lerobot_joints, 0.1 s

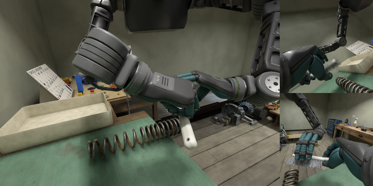R joints 31 17 -24 74 77 -83 -37, 531 -76 1019, -38 35 -86, 46 87 15, 5, tips 14 34 125, 24 55 126, 6 54 125, -10 40 65. L joints 75 17 -128 63 -149 -69 -138, 455 -58 1024, -25 -78 -57, 13 56 -82, 44, tips 15 -17 124, 21 -76 126, 4 -76 125, -13 -77 122. Torso joints 523. Base. Camera 810 -206 1182, -93 11 -35, 14 99 -7
{"right_j1.pos": 31.4, "right_j2.pos": 16.8, "right_j3.pos": -23.7, "right_j4.pos": 74.0, "right_j5.pos": 77.4, "right_j6.pos": -82.5, "right_j7.pos": -36.6, "right_grip.pos": 5, "right_thumb_x.pos": 14.4, "right_thumb_y.pos": 34.2, "right_thumb_z.pos": 125.0, "right_index_x.pos": 23.7, "right_index_y.pos": 54.5, "right_index_z.pos": 126.0, "right_middle_x.pos": 6.5, "right_middle_y.pos": 54.1, "right_middle_z.pos": 125.3, "right_ring_x.pos": -10.1, "right_ring_y.pos": 40.0, "right_ring_z.pos": 64.8, "left_j1.pos": 74.6, "left_j2.pos": 16.7, "left_j3.pos": -128.2, "left_j4.pos": 62.7, "left_j5.pos": -148.6, "left_j6.pos": -68.9, "left_j7.pos": -137.8, "left_grip.pos": 46, "left_thumb_x.pos": 14.8, "left_thumb_y.pos": -17.4, "left_thumb_z.pos": 124.3, "left_index_x.pos": 20.9, "left_index_y.pos": -76.1, "left_index_z.pos": 125.7, "left_middle_x.pos": 3.9, "left_middle_y.pos": -76.4, "left_middle_z.pos": 125.3, "left_ring_x.pos": -12.7, "left_ring_y.pos": -76.6, "left_ring_z.pos": 121.9, "t1.pos": 523.5, "forward.pos": 0.0, "left.pos": 0.0, "turn_left.pos": 0.0}

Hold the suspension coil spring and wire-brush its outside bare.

{"right_j1.pos": 31.4, "right_j2.pos": 16.8, "right_j3.pos": -23.7, "right_j4.pos": 74.0, "right_j5.pos": 77.4, "right_j6.pos": -82.6, "right_j7.pos": -36.5, "right_grip.pos": 0, "right_thumb_x.pos": 15.1, "right_thumb_y.pos": 36.7, "right_thumb_z.pos": 124.2, "right_index_x.pos": 23.9, "right_index_y.pos": 53.2, "right_index_z.pos": 124.9, "right_middle_x.pos": 6.4, "right_middle_y.pos": 53.8, "right_middle_z.pos": 125.3, "right_ring_x.pos": -10.1, "right_ring_y.pos": 40.0, "right_ring_z.pos": 64.8, "left_j1.pos": 74.6, "left_j2.pos": 16.7, "left_j3.pos": -128.2, "left_j4.pos": 62.7, "left_j5.pos": -148.6, "left_j6.pos": -68.8, "left_j7.pos": -137.8, "left_grip.pos": 36, "left_thumb_x.pos": 14.8, "left_thumb_y.pos": -22.4, "left_thumb_z.pos": 124.3, "left_index_x.pos": 20.9, "left_index_y.pos": -70.1, "left_index_z.pos": 125.7, "left_middle_x.pos": 3.9, "left_middle_y.pos": -71.4, "left_middle_z.pos": 125.3, "left_ring_x.pos": -12.7, "left_ring_y.pos": -70.6, "left_ring_z.pos": 122.0, "t1.pos": 523.5, "forward.pos": 0.0, "left.pos": 0.0, "turn_left.pos": 0.0}
